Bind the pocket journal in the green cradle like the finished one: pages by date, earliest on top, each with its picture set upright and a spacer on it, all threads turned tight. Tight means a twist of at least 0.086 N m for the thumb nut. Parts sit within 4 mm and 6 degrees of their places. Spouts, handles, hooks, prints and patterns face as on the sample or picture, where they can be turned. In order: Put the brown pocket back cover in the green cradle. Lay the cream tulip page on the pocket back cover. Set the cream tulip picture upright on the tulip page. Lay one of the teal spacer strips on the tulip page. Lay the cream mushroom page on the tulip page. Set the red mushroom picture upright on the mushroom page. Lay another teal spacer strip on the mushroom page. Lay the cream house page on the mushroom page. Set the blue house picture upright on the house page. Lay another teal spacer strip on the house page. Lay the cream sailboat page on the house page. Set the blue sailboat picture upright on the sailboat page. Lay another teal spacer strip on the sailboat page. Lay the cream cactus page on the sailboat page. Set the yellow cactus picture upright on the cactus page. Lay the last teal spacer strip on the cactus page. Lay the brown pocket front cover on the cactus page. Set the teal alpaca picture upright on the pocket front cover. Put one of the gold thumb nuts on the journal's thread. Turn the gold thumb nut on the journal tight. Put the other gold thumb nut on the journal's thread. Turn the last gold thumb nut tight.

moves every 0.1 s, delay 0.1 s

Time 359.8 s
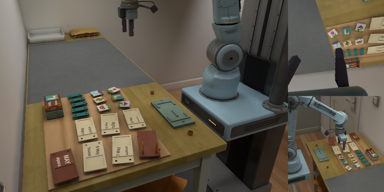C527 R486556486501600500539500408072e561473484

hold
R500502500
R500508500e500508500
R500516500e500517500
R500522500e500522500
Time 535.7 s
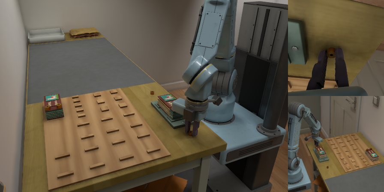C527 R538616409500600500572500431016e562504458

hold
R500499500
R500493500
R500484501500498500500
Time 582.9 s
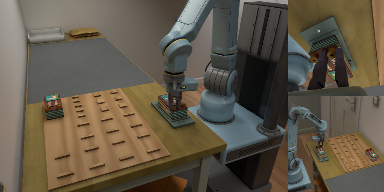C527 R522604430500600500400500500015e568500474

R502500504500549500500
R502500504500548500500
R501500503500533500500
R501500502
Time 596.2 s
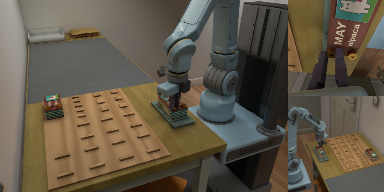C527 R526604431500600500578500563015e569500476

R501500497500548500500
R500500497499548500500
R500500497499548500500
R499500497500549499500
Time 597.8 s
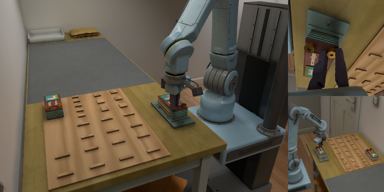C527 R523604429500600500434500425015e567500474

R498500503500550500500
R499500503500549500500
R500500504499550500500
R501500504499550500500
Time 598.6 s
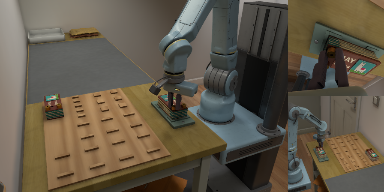C527 R523604431500600500424500565015e568500475

hold
hold
R499500500500494500510
R499500500500486500507
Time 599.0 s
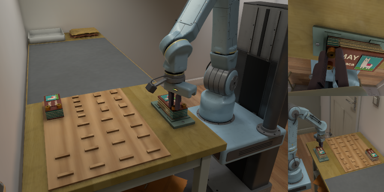C527 R523604431500600500427500569015e568500475

R498500499500471500500
R497500498500457500500
R497500497500451500500
R499500496500450500500
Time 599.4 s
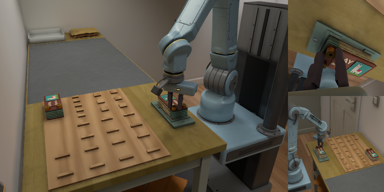C527 R522604431500600500406500534023e567500475

R500500495500450500500
R501500495500449500500
R502500496501449501500
R503500497501450501500
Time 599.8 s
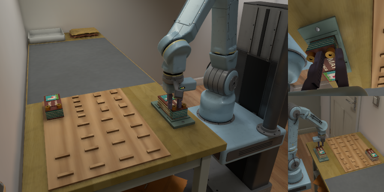C527 R522604429500600500412500452023e566500474

R503500497500450500500
R503500497500450500500
R504500498500450500500
R505500499500449500500
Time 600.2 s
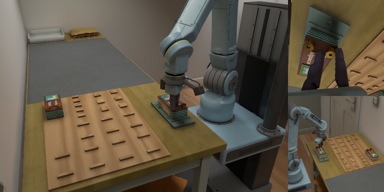C527 R523604428500600500460500408023e566500474

R504500500500450501500
R504500501500450501500
R504500502501450500500
R504500502501450500500
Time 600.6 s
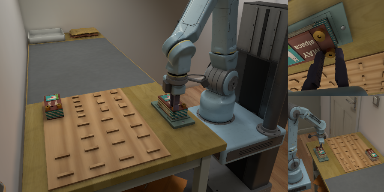C527 R525604428500600499534499406023e567500474

R504500503500450500500
R503500504500451501500
R502500504500451501500
R501500504500452500500
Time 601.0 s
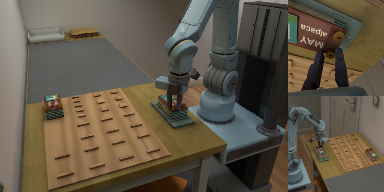C527 R527604429500600500593500463023e569500476

R500500504500452500500
R499500504500452500500
R499500504500451500500
R499500504500452501500
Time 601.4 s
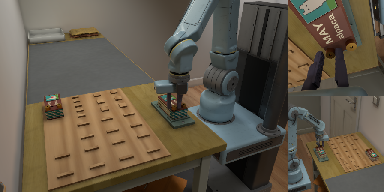C527 R527604431501600500594500533023e569500476

R498500504500452501500
R497499503500451500500
R496500502500451500500
R496500502500451500500
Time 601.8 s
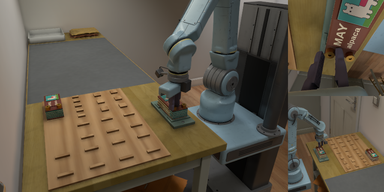C527 R526604432500600500557500582023e569500477

R496500501501451500500
R495500499500452501500
R497500499500463500478
R499500499500481500500
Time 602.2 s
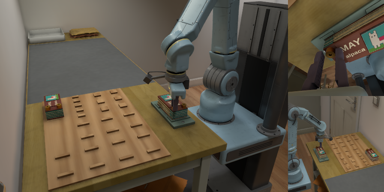C527 R524604432500600500487500599023e568500477

hold
hold
R500500500
hold
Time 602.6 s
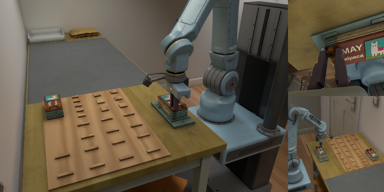C527 R524604432500600500471500596016e568500476

hold
R501500501500521500500
R502500501500542500500
R503500500500550499500
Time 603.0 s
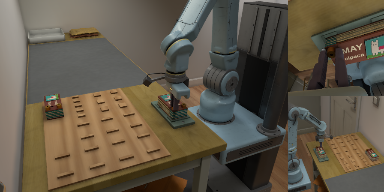C527 R524604432500600500482500598015e568500476

R503500500500549499500
R503500499500549500500
R503500499500548500500
R502500499500547500500
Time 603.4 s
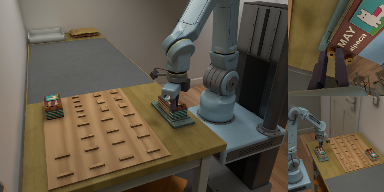C527 R526604432500600500560500580015e569500476

R502500498500548500500
R501500498500548500500
R501501497500548500500
R500501497500548500500
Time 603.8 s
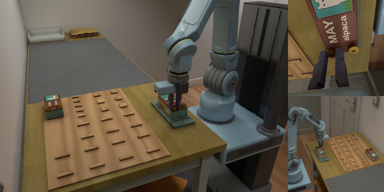C527 R526604431500600500595500530015e569500476

R500500497500548500500
R499500498500549500500
R499500498499550499500
R498500498499550499500
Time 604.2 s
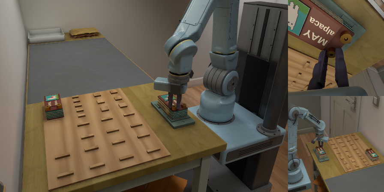C527 R526604429500600500587500451015e568500475

R498501498500551499500
R497501499500550499500
R497500499500549499500
R497500500500550500500
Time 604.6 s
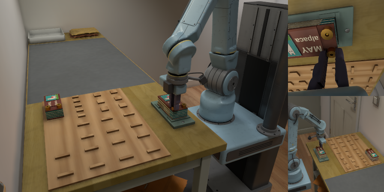C527 R525604428500600500530500405015e567500474

R497500500500550500500
R497500501499550500500
R497500502499550499500
R497500502499551499500
